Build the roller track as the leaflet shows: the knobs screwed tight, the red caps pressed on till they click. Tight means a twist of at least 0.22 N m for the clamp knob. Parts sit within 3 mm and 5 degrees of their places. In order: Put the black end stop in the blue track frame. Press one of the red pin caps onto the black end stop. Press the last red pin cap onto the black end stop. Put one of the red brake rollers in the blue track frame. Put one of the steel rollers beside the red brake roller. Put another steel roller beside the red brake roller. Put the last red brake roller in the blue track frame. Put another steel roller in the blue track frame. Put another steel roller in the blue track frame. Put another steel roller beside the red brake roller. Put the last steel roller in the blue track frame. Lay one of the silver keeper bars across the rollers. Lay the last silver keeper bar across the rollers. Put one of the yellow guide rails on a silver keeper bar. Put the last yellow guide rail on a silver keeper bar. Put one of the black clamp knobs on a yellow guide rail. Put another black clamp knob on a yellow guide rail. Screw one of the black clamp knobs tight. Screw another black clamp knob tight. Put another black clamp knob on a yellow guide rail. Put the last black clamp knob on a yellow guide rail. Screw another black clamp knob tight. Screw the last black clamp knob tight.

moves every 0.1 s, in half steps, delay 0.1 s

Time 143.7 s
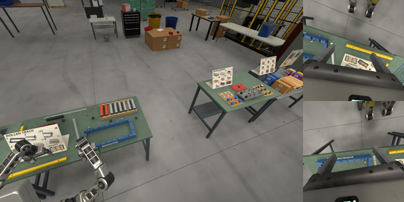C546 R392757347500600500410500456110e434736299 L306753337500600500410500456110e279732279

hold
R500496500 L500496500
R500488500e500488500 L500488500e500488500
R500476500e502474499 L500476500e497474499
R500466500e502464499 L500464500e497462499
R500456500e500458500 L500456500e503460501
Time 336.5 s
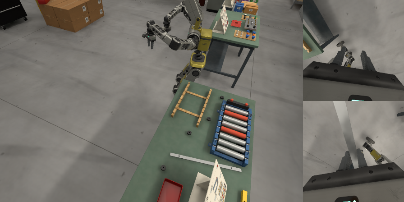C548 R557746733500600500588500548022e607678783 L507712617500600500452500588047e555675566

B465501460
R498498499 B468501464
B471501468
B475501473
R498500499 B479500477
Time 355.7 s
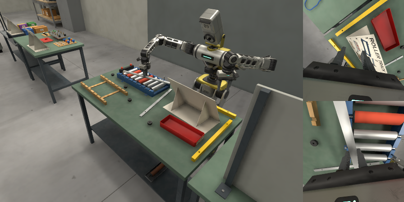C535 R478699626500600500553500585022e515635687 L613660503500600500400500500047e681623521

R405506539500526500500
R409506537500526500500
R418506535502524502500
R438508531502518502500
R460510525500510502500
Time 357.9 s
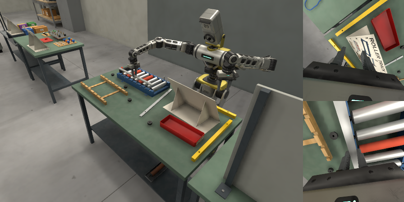C535 R457707643501600500571500571022e514641686 L613660503500600500400500500047e681623521

R502510500
R500510500
R500510500e502494498
R500506500e500498498
hold
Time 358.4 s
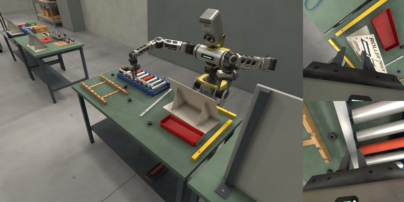C535 R457710643501600500571500571022e513641686 L613660503500600500400500500047e681623521

hold
hold
R500500500
R500502500
R500504500
R502506500
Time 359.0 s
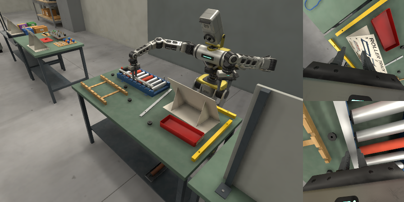C535 R457711643501600500571500571022e513642685 L613660503500600500400500500047e681623521

R502508500
R500510500
hold
hold
hold
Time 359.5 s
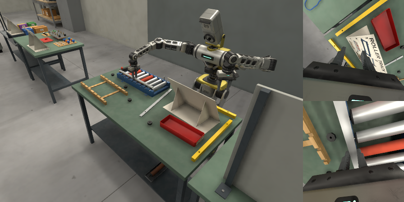C535 R457713643501600500571500571022e513642685 L613660503500600500400500500047e681623521

R502508500
R502520500
R500528500
R500528498
R500522500
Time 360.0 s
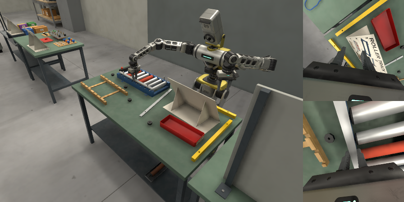C535 R457718643501600500571500570022e513644685 L613660503500600500400500500047e681623521

R500512500
R500504500
hold
hold
R502502500500498500514
R502502500500498500512
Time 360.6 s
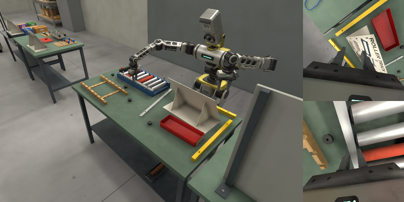C535 R457721643501600500571500571022e513645684 L613660503500600500400500500047e681623521

R500502500500500500500
hold
hold
hold
R500480500
R500458500500498500500
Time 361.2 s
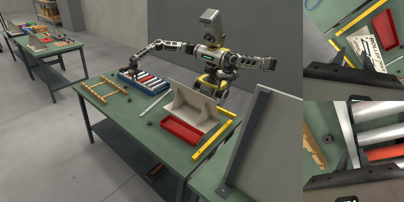C535 R457721643501600500571500571034e513645684 L613660503500600500400500500047e681623521

R506448498500490500500
R512448494500480500510
R520460490500460500500e504480512
R528476484500442500500e504486512
R536490483500430498500e506492514
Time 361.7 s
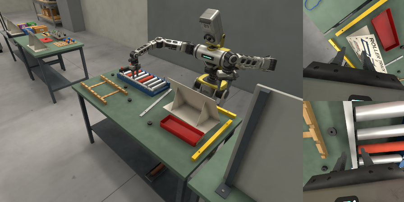C535 R461708641500600500552500586044e514640688 L613660503500600500400500500047e681623521

R540500481500420498500
R542502479500418500500
R544502479500418500500
R542502481500418500500
R542504479500416500500
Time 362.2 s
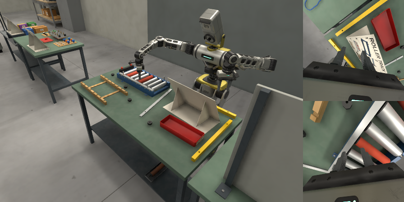C535 R472708635500600500478500598044e515640692 L613660503500600500400500500047e681623521

R542504479500416500500
R542502479500418498500e502498504
R542502479500418498500e500494498
R542502479500418500500e500498500
R542502479500418500500e500498500
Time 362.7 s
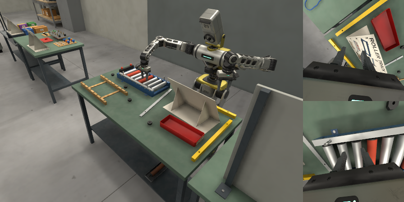C535 R483708630500600501419500558044e516640692 L613660503500600500400500500047e681623521

R542502479500416498500e498498494
R540502479500416498500e498500494
R540502479500418500500e498500494
R542502479498418500500e498496492
R544502479500416498500
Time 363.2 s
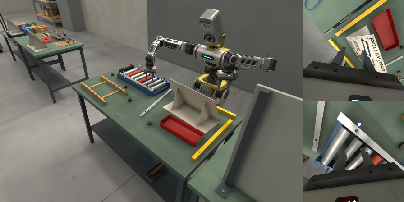C535 R496709623499600501403499474044e515639691 L613660503500600500400500500047e681623521

R542502479500416498500
R542502479500418500500
R542502479500418500500
R542502479500418498500
R542502479500418498500e496492482
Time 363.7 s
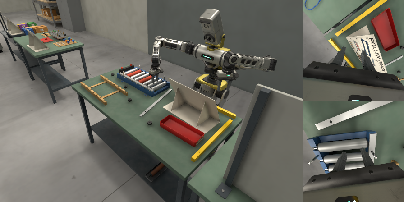C535 R508710617499600500452500412044e514640687 L613660503500600500400500500047e681623521

R542504479500416500500
R542502479500416500500
R542502479500418498500
R542502479500418498500
R542504479500418500500e496492470
